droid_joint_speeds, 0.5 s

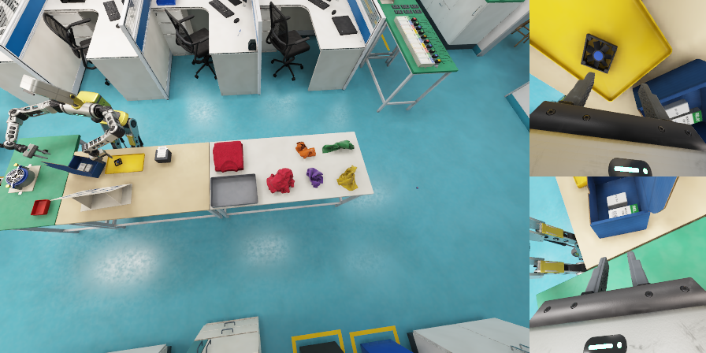R joints 95 64 -98 84 -43 74 -78, 475 -258 151, 0 71 -70, 100 0 1, 32. L joints 109 48 -114 111 -82 76 -75, 415 201 90, 1 0 -100, 71 -70 1, 74. Torso joints 349. Base. Camera 942 1683 1682, -34 -1 -94, -13 99 4

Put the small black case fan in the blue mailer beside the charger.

[0.00, 0.00, 0.00, 0.00, 0.00, 0.00, 0.00, 0.71, 0.01, 0.28, -0.04, 0.13, -0.08, 0.04, -0.43, 0.32, 0.000, 0.000, 0.000, 0.000]
